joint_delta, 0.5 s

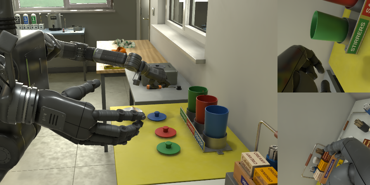R joints 1 54 56 115 -94 78 -90, 383 -468 461, 64 76 -8, 70 -63 -34, 96, tips 15 -12 123, 21 106 124, 4 106 125, -13 107 122, -28 104 102. L joints 41 70 -49 101 24 -58 24, 522 488 155, 18 56 -81, -98 15 -11, 6, tips 18 -32 106, 18 -62 108, 7 -44 74, -10 -41 65, -21 -39 59. Torso joints 342. Base. Camera 433 -979 662, -2 94 -34, 100 1 0

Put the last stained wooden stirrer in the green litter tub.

L373664499529721688597499t500500500i500500500m500500500r500500500l500500500 B500500500
